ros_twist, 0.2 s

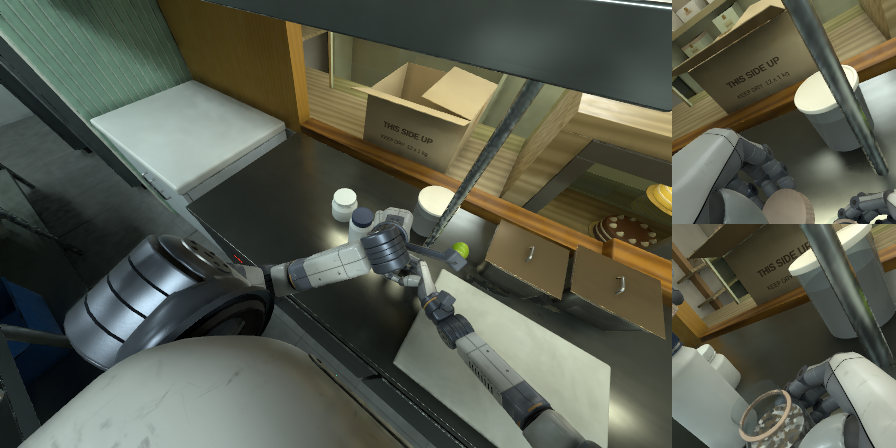R 421 87 50, -9 93 -35, 99 10 1, 46, tips 17 17 124, 20 77 125, 3 78 125, -13 77 122, -28 72 109. L 412 96 188, 20 -4 -98, -93 -32 -17, 40, tips 15 -18 124, 21 -71 125, 4 -74 125, -13 -66 122, -28 -68 109. Head 37 54. Camera 98 44 650, 46 35 -81, 61 -80 0

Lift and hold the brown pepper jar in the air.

right_twist: {linear: {x: -0.001, y: 0.005, z: 0.052}, angular: {x: 0.01, y: -0.02, z: 0.00}}
right_gripper: {position: 0.031}
right_thumb: {thumb_x: 0.000, thumb_y: 0.000, thumb_z: 0.000}
right_index: {index_x: 0.000, index_y: 0.000, index_z: 0.000}
right_middle: {middle_x: 0.000, middle_y: 0.000, middle_z: 0.000}
right_ring: {ring_x: 0.000, ring_y: 0.000, ring_z: 0.000}
right_little: {little_x: 0.000, little_y: 0.000, little_z: 0.000}
left_twist: {linear: {x: 0.000, y: 0.000, z: 0.000}, angular: {x: 0.00, y: 0.00, z: 0.00}}
left_gripper: {position: 0.024}
left_thumb: {thumb_x: 0.000, thumb_y: 0.000, thumb_z: 0.000}
left_index: {index_x: 0.000, index_y: 0.000, index_z: 0.000}
left_middle: {middle_x: 0.000, middle_y: 0.000, middle_z: 0.000}
left_ring: {ring_x: 0.000, ring_y: 0.000, ring_z: 0.000}
left_little: {little_x: 0.000, little_y: 0.000, little_z: 0.000}
head: {pan: 0.00, tilt: 0.00}
